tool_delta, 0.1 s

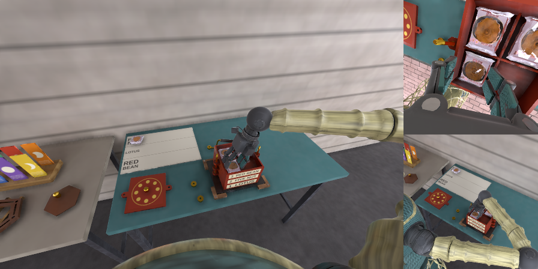R 140 536 425, -27 96 -6, 94 27 22, 66. Base. Head -10 41. Camera 694, 0 66 75, 100 0 0

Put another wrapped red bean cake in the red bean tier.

R505486469493500502500 B500500500 E501500
